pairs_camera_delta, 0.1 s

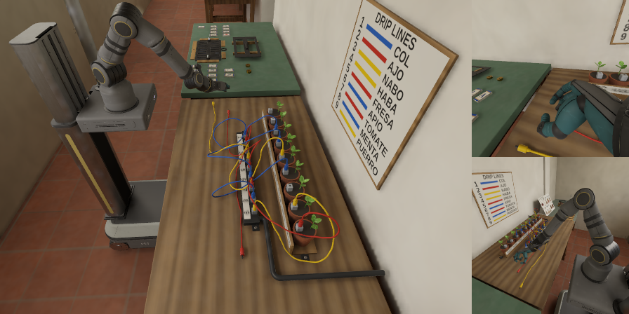R -78 -329 1283, -5 -3 100, 100 3 6, 12, tips 14 22 91, 15 57 91, 5 36 62. Base. Camera 1613, 0 -71 -70

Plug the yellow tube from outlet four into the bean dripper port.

position x=-18 y=+31 z=+57 rotation rx=+0.2 ry=-1.3 rz=-0.9 grip=+1 thumb thumb_x=+0 thumb_y=+0 thumb_z=-1 index index_x=+0 index_y=+0 index_z=+0 middle middle_x=+0 middle_y=+0 middle_z=-1 | base forward=+0 left=+0 turn_left=+0.0
